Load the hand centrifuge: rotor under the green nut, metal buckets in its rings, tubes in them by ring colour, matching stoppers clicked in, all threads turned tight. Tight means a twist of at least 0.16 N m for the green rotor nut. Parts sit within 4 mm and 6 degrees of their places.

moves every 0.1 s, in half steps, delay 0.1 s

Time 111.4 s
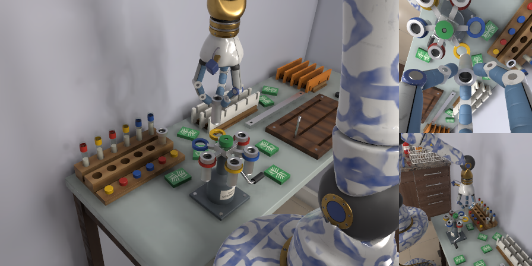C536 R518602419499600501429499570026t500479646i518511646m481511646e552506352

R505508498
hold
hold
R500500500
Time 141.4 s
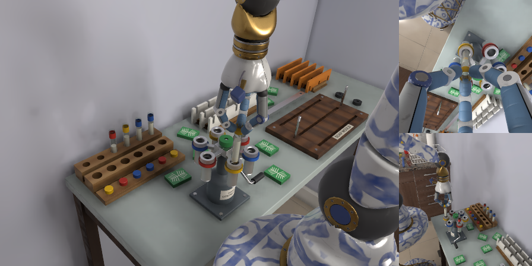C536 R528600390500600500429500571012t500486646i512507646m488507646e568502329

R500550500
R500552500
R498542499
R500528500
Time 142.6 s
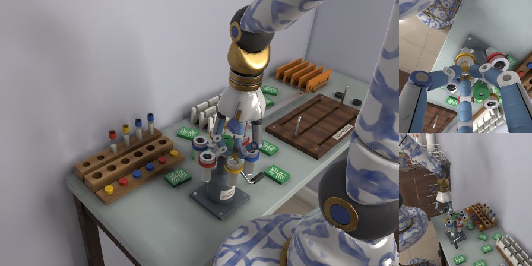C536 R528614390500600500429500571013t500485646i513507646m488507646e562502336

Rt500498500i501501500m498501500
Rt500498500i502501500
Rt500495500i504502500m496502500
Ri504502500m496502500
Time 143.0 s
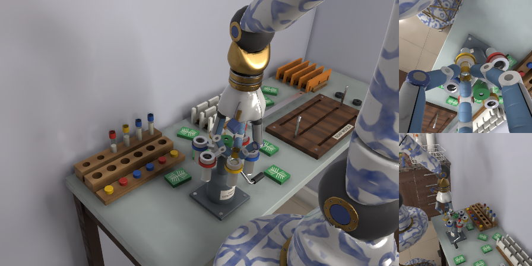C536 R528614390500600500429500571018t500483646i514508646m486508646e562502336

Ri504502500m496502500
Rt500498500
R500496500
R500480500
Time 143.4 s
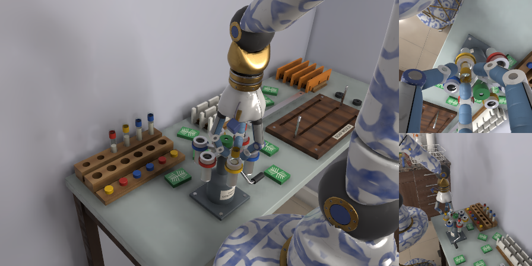C536 R528614390500600500429500571027t500479646i519511646m482510646e562502336

R498460499m499501500
R494438504
R483424511
R459432525
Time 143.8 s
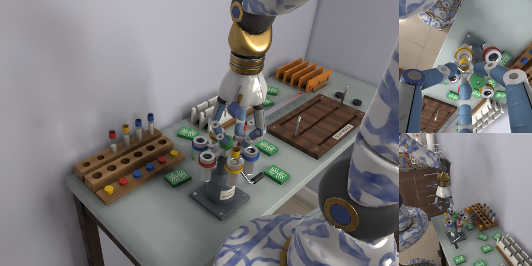C536 R527604391500600500429500571028t500478646i519511646m481511646e565502332

R432456539
R415492550
R412522553
R414540553
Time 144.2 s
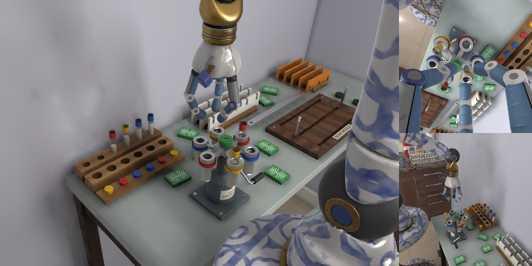C536 R512598399500600500429501570028t500478646i519511646m481511646e560503338

R415544552
R413546551
R413546551
R412546553
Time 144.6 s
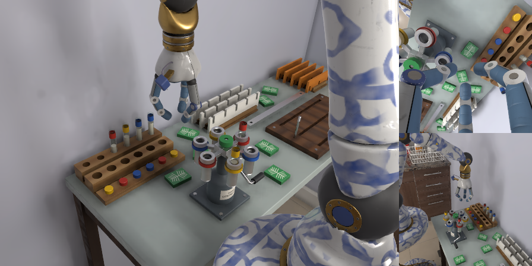C536 R494607409501600499429501570028t500478646i519511646m481511646e544507353

R415546552
R415546552
R413546551
R413546551
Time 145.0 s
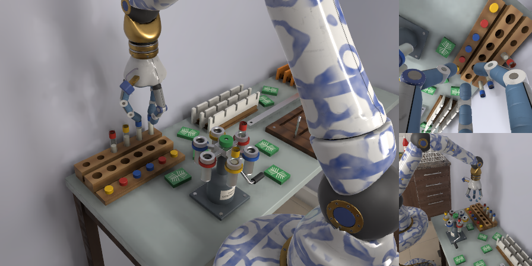C536 R476616420501600499429501571028t500478646i519511646m481511646e529517366

R415544552
R422540548
R433536541
R453528529
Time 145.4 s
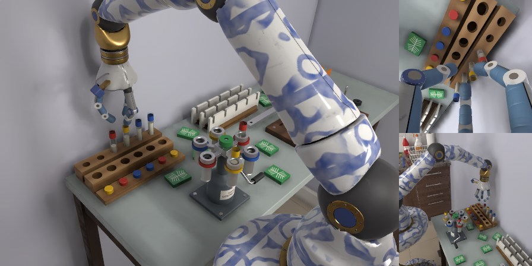C536 R459624430501600499429501570028t500478646i519511646m481511646e515533376

R470518519
R484508509
R492504505
R497502503502500501500
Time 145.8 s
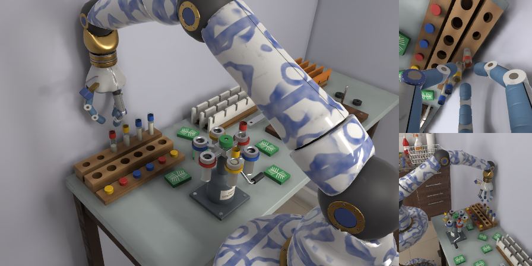C536 R453628433500600499429501570028t500478646i519511646m481511646e510542380

hold
hold
hold
R499512502
R499526502
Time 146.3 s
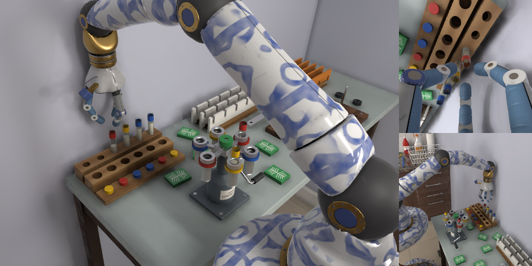C536 R453628433500600500429500570028t500478646i519511646m481511646e510542380

R499538502
R502542501
R502536501
R500526500
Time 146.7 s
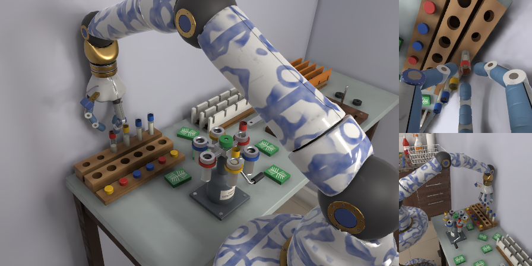C536 R452635434500600500429500570028t500478646i519511646m481511646e509545381

R500514500
hold
hold
hold
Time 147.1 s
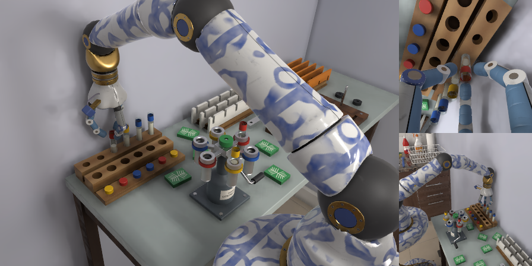C536 R452639434500600500429500570028t500478646i519511646m481511646e508547382

hold
Rt500502500i498499500m502499500
Rt500504500i496498500m503498500
Rt500504500m503498500
Rt500504500i496498500m504498500
Rt500504500i496498500m504498500
Rt500504500i496498500
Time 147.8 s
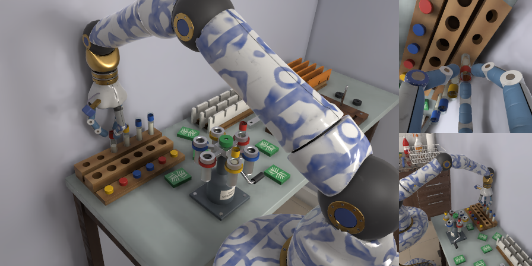C536 R452639434500600500429500570020t500482646i515509646m484509646e508547382

Rt500504500i496498500m504498500
Rt500500501i500499500m504498500
Rt500501499i498498498m502499499
Rt500505497i493496496m505497497
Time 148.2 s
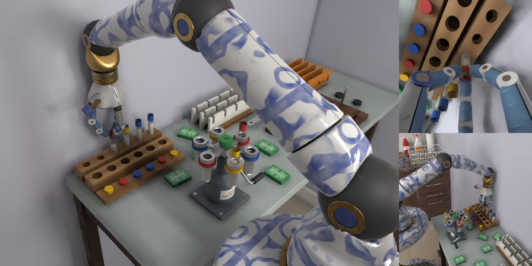C536 R452639434500600500429500570015t500485647i513508647m487508647e508547382

Rt500507496i491495495m506496496
Rt500506497i492496496
R500496500
R500480500
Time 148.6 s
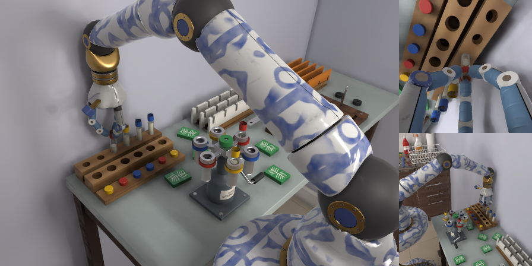C536 R452639434500600500429500570013t500486646i512507646m487507646e508547382

R501460498
R503434499
R505416498
R520408486
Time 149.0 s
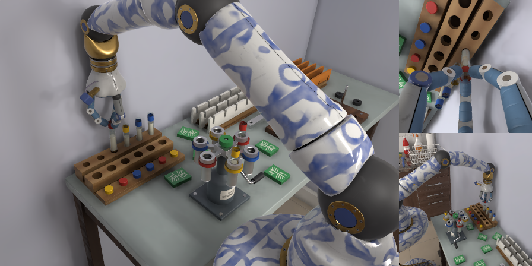C536 R453628433500600500429500570013t500486646i512507646m487507646e510543381

R538410473t500506497i492495496m507495496
R560426460t500507497i491494495m508495495
R576444451t500508497i490493495m510494495
R585460444i490494495
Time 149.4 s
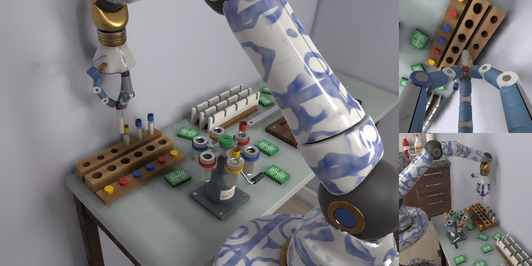C536 R462612427499600501429499570012t500486646i512507646m488507646e517530374

R588468441t500508496m509494495
R588472441
R588472441
R589472439
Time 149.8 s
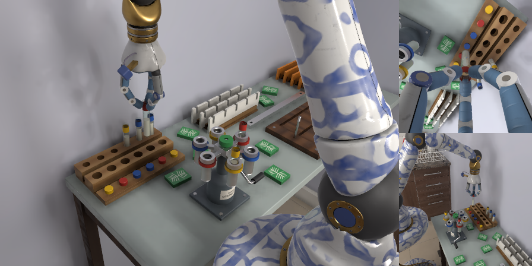C536 R480605416499600501429499570012t500486646i511507646m488507646e532514362

R589474439
R588474441
R587474443
R580474446
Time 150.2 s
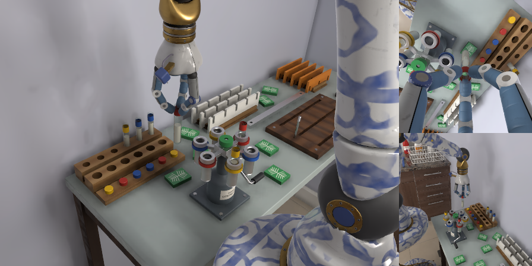C536 R501598402499600501429499570012t500486646i511507646m488507646e551504345

R571478454
R550486468
R531492480
R515496488t500507497i493495496m508495496
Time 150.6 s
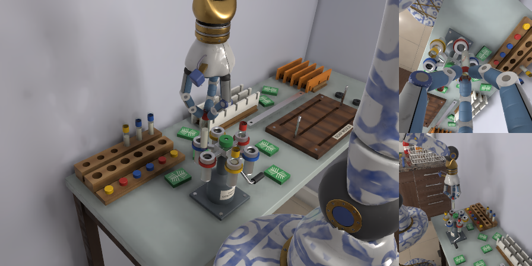C536 R512595395499600501429499570012t500486646i511507646m488507646e560502337

R508498495t500505498i494496497m506496497
hold
hold
R500498500
hold
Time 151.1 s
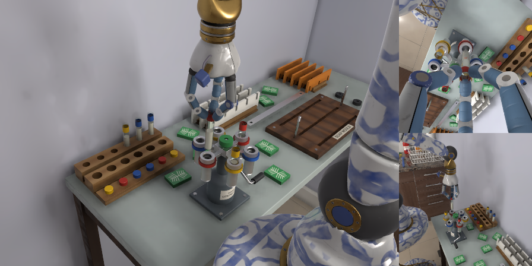C536 R513595394500600500429500570012t500486646i512507646m487507646e562502335

R500502500
R499512497
R499524497
R499526497
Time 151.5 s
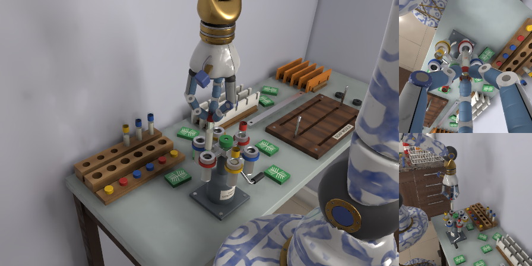C536 R513596394500600500429500570012t500486646i512507646m487507646e561502335

R500528500
R500534500
R500542500
R500550500
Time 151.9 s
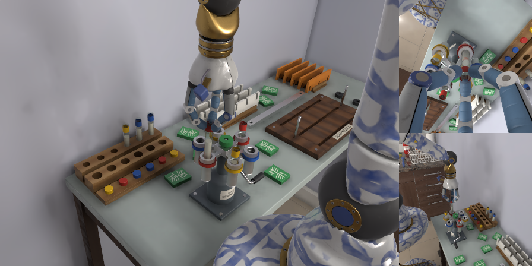C536 R513602394500600500429500570012t500486646i512507646m487507646e559503337

R500552500
R500542500
R500530500t500507497i493495496m507494496
R500514500i494495497m506495496
